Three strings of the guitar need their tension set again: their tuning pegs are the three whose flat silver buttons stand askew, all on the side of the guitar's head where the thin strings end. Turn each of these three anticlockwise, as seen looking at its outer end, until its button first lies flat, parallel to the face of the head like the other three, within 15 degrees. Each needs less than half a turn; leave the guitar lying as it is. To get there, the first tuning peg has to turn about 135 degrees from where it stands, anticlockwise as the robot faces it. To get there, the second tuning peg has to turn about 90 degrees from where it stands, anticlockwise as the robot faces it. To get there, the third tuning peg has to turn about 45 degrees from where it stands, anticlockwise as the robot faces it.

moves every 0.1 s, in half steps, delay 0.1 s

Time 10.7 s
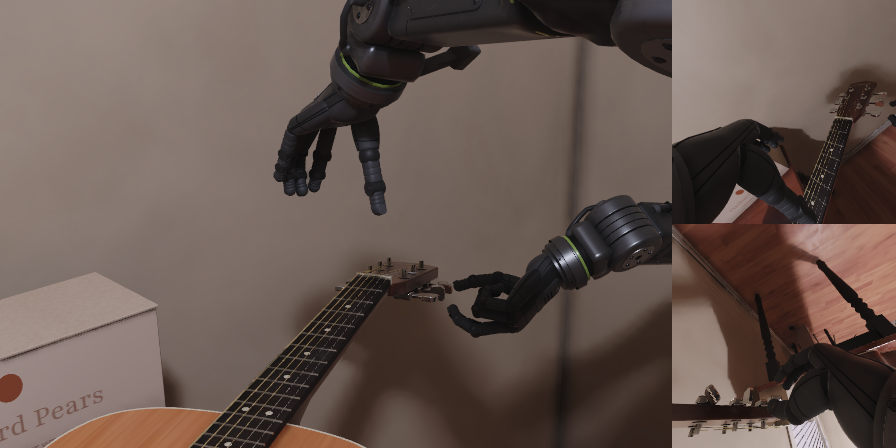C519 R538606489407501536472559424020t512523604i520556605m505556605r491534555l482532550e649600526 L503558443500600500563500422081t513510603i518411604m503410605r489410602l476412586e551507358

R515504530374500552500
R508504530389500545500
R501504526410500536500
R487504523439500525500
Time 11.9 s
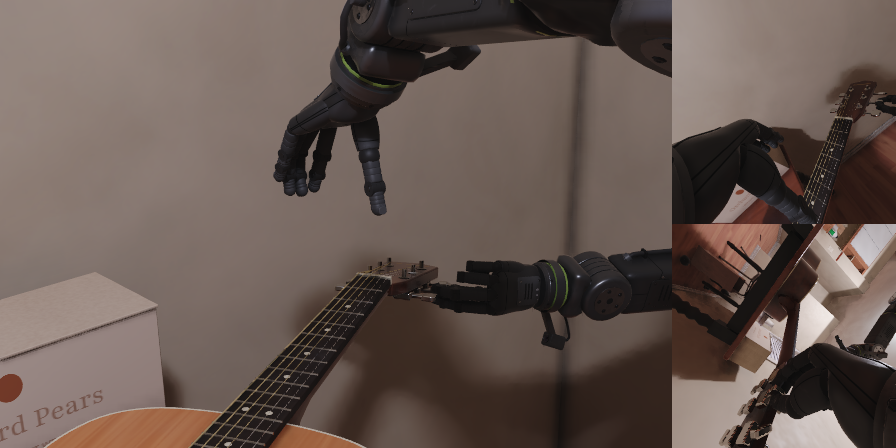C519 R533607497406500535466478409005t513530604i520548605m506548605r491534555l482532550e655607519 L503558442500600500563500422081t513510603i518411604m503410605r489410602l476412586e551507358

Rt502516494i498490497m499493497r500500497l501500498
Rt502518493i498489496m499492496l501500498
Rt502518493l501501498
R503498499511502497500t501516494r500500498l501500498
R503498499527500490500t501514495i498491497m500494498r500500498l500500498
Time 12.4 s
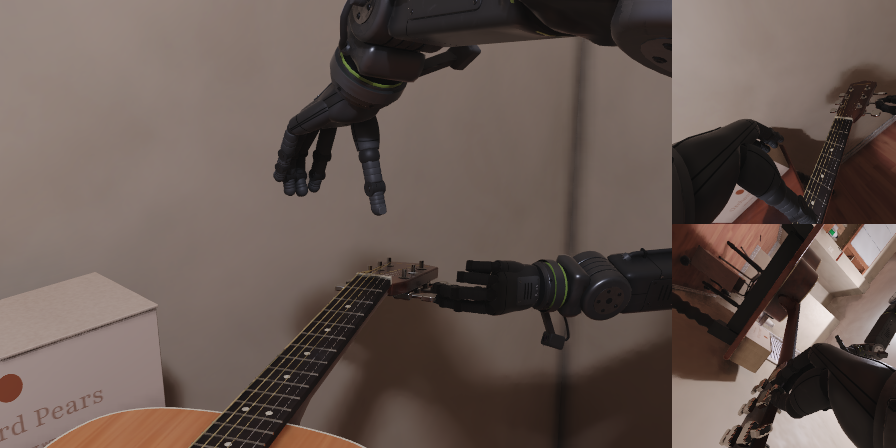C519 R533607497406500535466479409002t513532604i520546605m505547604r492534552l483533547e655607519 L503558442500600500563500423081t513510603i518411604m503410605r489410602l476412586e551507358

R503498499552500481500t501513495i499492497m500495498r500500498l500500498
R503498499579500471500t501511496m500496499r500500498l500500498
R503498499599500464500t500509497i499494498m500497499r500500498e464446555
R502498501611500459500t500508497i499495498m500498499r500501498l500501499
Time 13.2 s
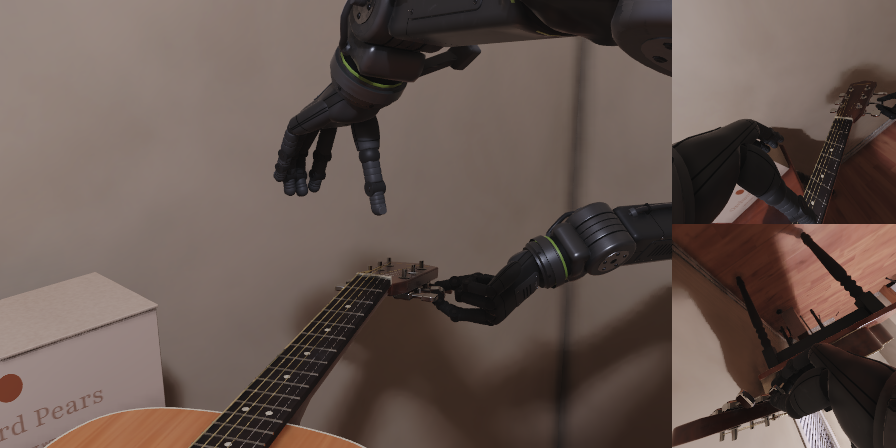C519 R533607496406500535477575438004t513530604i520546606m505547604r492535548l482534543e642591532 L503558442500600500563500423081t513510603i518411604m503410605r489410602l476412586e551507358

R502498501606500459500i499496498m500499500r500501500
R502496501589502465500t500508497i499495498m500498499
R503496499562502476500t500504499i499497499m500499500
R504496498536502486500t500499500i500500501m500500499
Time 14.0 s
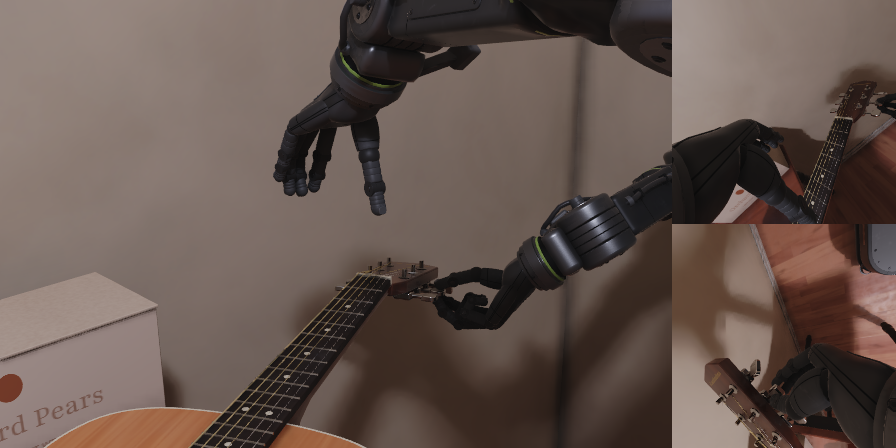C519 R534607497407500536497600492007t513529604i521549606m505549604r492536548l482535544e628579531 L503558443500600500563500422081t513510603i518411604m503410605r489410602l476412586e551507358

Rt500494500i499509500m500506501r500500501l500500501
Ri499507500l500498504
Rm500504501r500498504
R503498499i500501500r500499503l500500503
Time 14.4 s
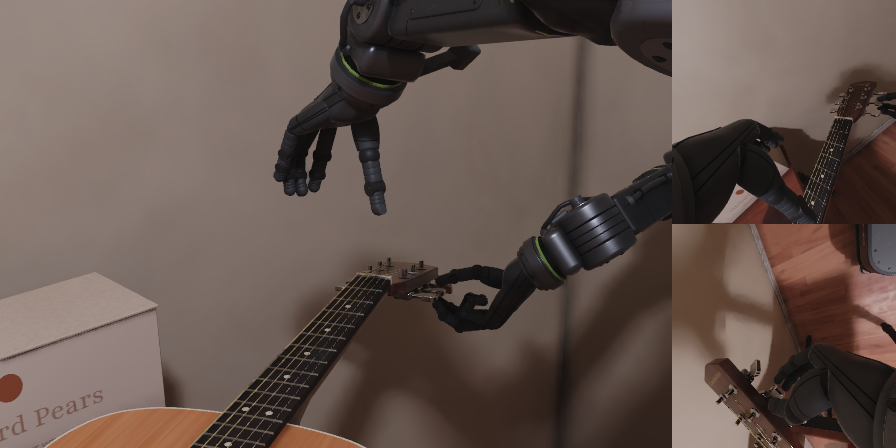C519 R534607496407500536497600491020t512523604i520556605m505555605r492535550l482533547e628579531 L503558442500600500563500422081t513510603i518411604m503410605r489410602l476412586e551507358

R509498496l500500502
R518498492r500500502
R528498491496500502500t500500501
R534500492488500505500r500500502l501500501
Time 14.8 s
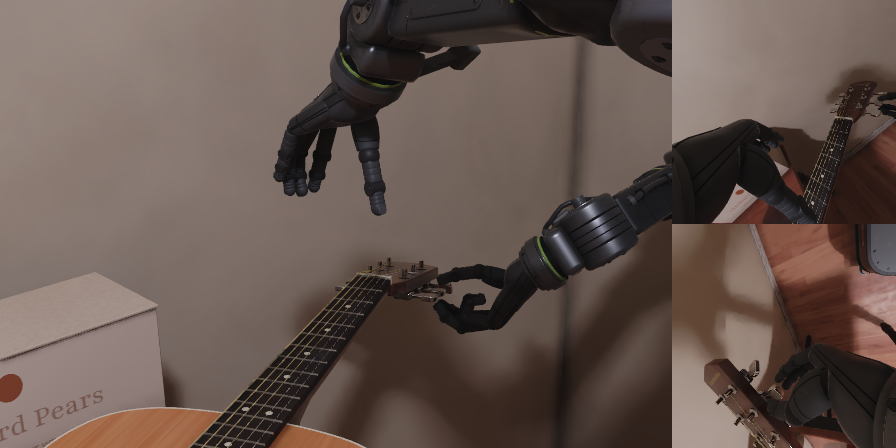C519 R536607496407500536497600491021t512522604i520556605m505556605r492534553l481533549e628580531 L503558442500600500563500422081t513510603i518411604m503410605r489410602l476412586e551507358

R537502500465500512500r500500502
R534504513441500522500
R532508529411500535500l500500501
R526508543391500542500
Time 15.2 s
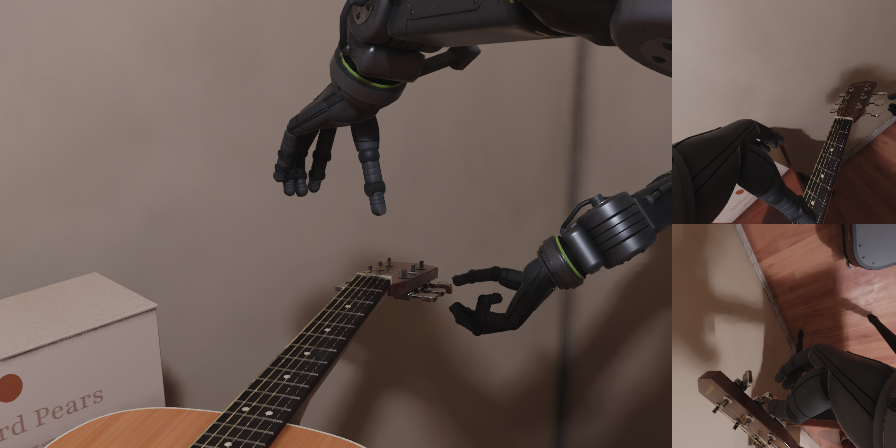C519 R541608497407501536487593465021t512523605i520556605m505556605r492534555l482533550e639585535 L503558442500600500563500422081t513510603i518411604m503410605r489410602l476412586e551507358

R518508545393500542500
R508506542410500536500
R493504533439500525500
R480502523466498515500t500504500i500497500m500497500
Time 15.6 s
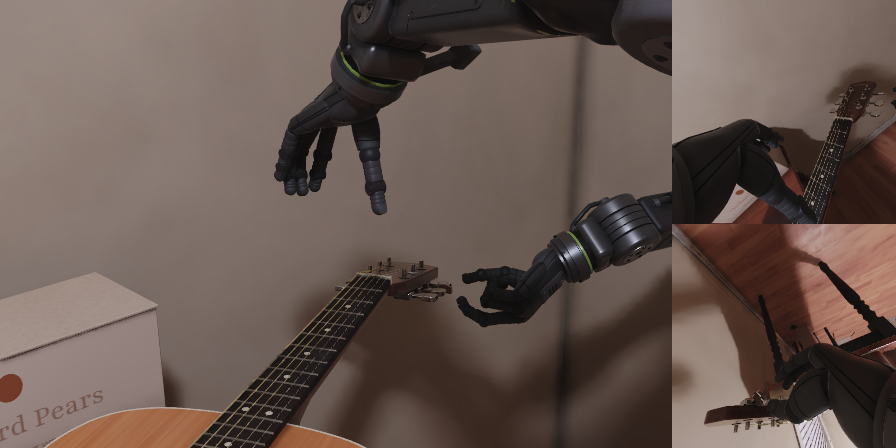C519 R543609502407501536472562427021t512523605i520556605m505556605r492534555l482533550e655592537 L503558443500600500563500422081t513510603i518411604m503410605r489410602l476412586e551507358

R474500517t500506500i500495500m500495500
R474498513t500506500i500495500m500495500
R481498510t500506500i500494500m500495500
R487498506t500504499i500498500m500499500
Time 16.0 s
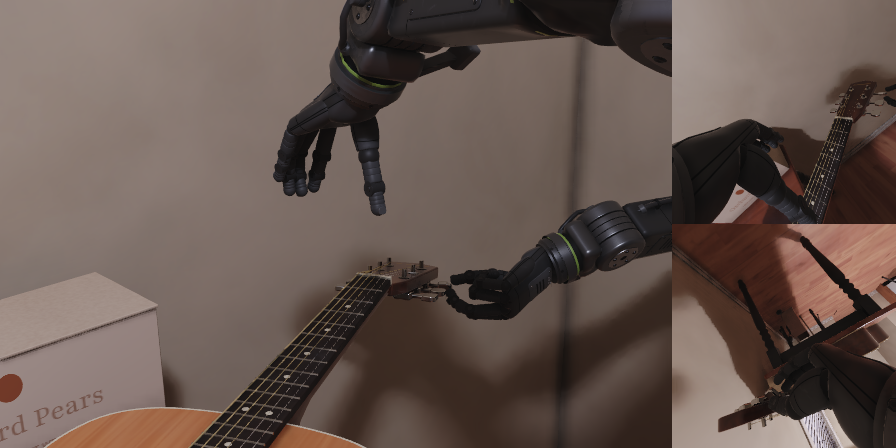C519 R538609505406500535470553421010t513528605i520551606m505551605r492534555l482533550e653591537 L503558443500600500563500422081t513510603i518411604m503410605r489410602l476412586e551507358

Rt501513496i499494498m500494498r500500499l500500499
Rt500503499i500498499m500499499r500499500l501500500
Rt501509497i499495498m500496498r500500499l500500499
Rt501514495i499493498m499494498r500500498l500500498
Ri499494498l500500498
Rr500500498l501500498
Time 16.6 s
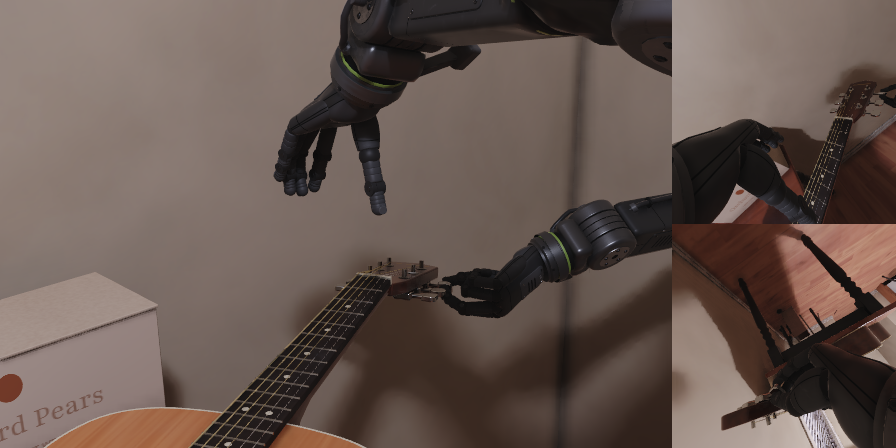C519 R537609506406500535470553421003t513532604i520547605m505548605r492534553l482533548e653591537 L503558443500600500563500422081t513510603i518411604m503410605r489410602l476412586e551507358

R501498498508500498500t501511496m500496498r500500498l501501498
R501498498524500491500t501510496i499496498m500497498r500500498
R501498498547500483500t501509497i499497499r500500498l500500498e467474509
R501500498570500473500t501509497m500498499r500500498l500500498
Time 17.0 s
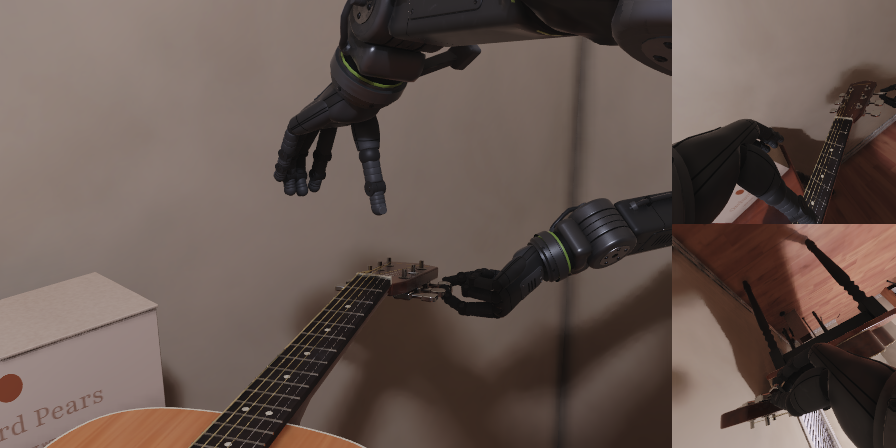C519 R537609506406500535474566429003t513532604i520548605m505547604r492534550l482534546e651589538 L503558443500600500563500422081t513510603i518411604m503410605r489410602l476412586e551507358

R501500498591500466500t500510496i499495499r500500498
R501498498600500462500t500511496r500500498l500500498
R500498500597500463500r500501498
R502498501582502469500t499510496l500501499
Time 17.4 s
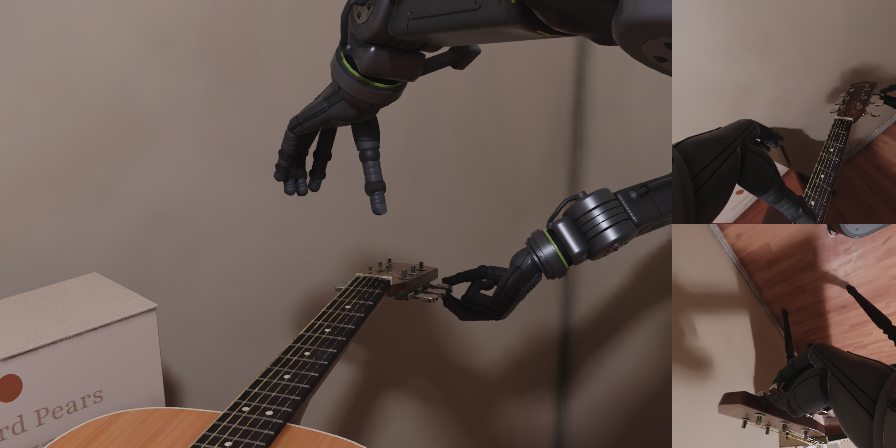C519 R537609506406500535489595472003t514532604i520548605m505547604r492534548l482534544e640581539 L503558443500600500563500423081t513510603i518411604m503410605r489410602l476412586e551507358

R503498499560502476500t499505498i500497499m500499499
Rt500499500i500499500m500499500r500499501l500500501
R505498499i500501500m500501500r500499501
Rt500499500i500502500m500502500
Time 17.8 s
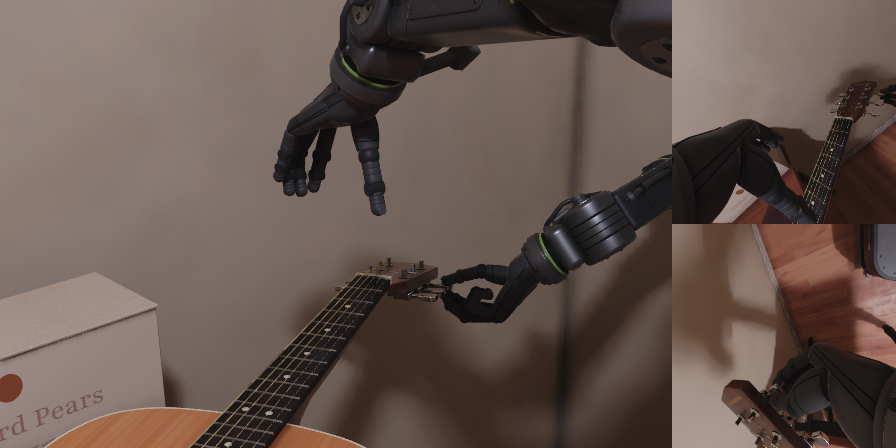C519 R537609506406500535497600491005t514530604i520549606m505547604r492534548l482534544e633576537 L503558442500600500563500423081t513510603i518411604m503410605r489410602l476412586e551507358

Rt500499500i500503500m500503500
Rt500498500i500503500m500504500
Rt499494500i500506500m500506501r500500502l500499502
Rt499494500m500506501l500499503
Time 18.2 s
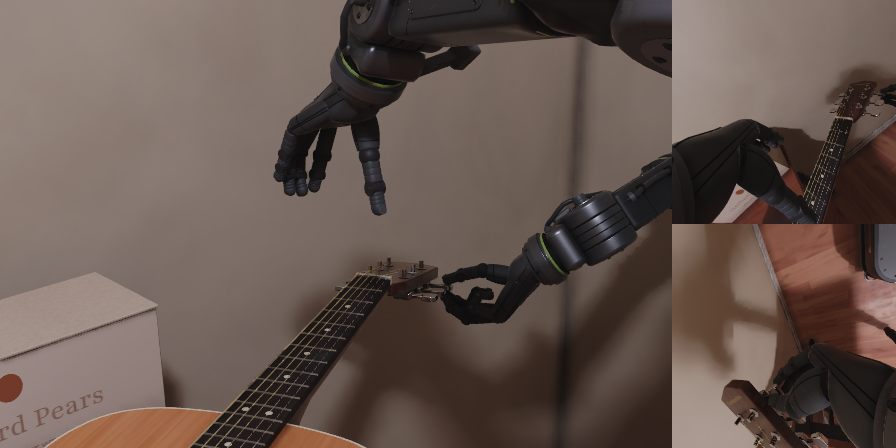C519 R537609506407501535497600491015t513526604i520554606m505553605r492534550l482533545e633576537 L503558442500600500563500423081t513510603i518411604m503410605r489410602l476412586e551507358

Rr499501504
R504498500r500500503l500500503
R516498496r500500504
R534498489r500499502
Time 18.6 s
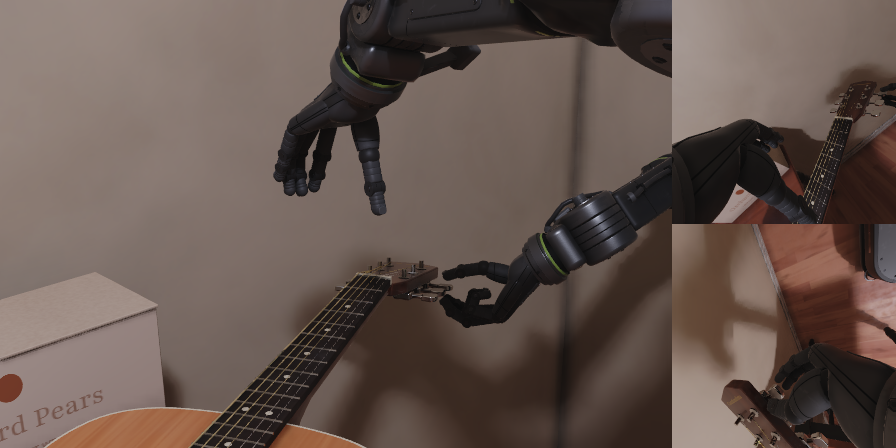C519 R538609506407501536497600491020t513523604i520556606m505556605r492534553l482533549e633576537 L503558442500600500563500422081t513510603i518411604m503410605r489410602l476412586e551507358

R559498478496500502500r500500502l501500501
R580498469488500505500t500497500i500502500m500503500
R597498463479500509500t500492500i500508500m500508500
R605498461470500513500t500486500i500513500m500513500l500500501
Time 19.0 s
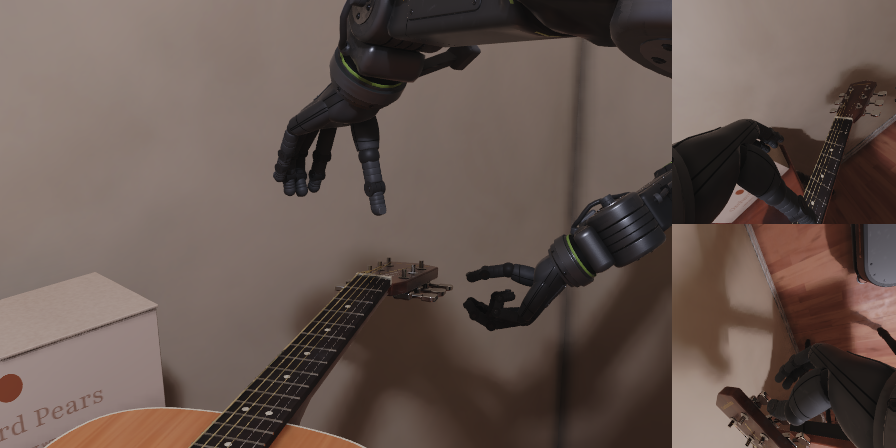C519 R548609502406501535496599487026t513520604i520559606m505559605r492534555l482533549e640579540 L503558442500600500563500422081t513510603i518411604m503410605r489410602l476412586e551507358

R597498463467500513500t500483500i500516500m500516500
R581498470467500513500t500482500i500517500m500517500
R553498480t500482500i500517500m500518500
Rt500485499i500514499m500515500
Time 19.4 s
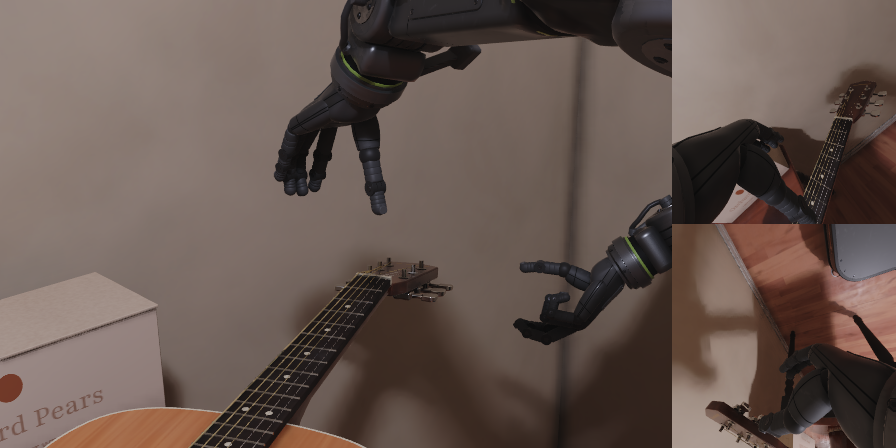C519 R562609496406500535489595470070t513498605i520581606m505580606r492534555l482533550e652584542 L503558443500600500563500422081t513510603i518411604m503410605r489410602l476412586e551507358

R511500497496500502500i500508498
hold
hold
R503498499
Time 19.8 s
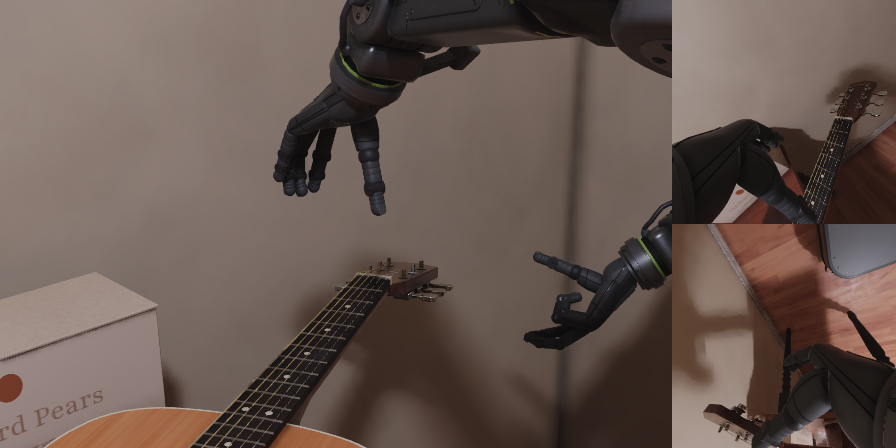C519 R563609496406500535488594468081t513490603i520589604m505589605r492534555l482533550e653584542 L503558443500600500563500422081t513510603i518411604m503410605r489410602l476412586e551507358

hold
hold
hold
hold
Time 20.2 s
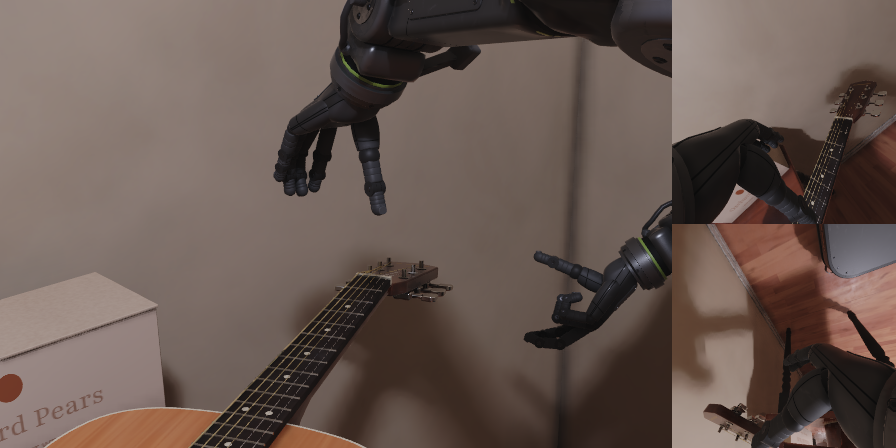C519 R563609496406500535488594468081t513490603i520589604m505589605r492534555l482533550e653585542 L503558442500600500563500422081t513510603i518411604m503410605r489410602l476412586e551507358

hold
hold
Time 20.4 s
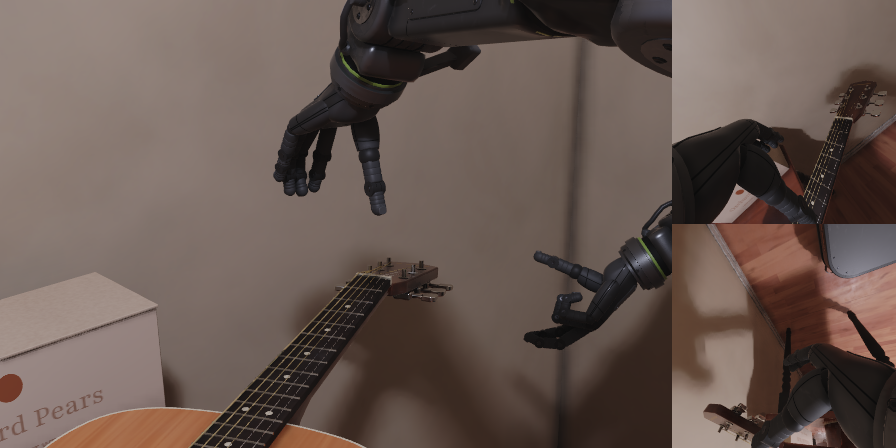C519 R563609496406500535488594468081t513490603i520589604m505589605r492534555l482533550e653584542 L503558443500600500563500422081t513510603i518411604m503410605r489410602l476412586e551507358

hold
hold
hold
hold
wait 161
done
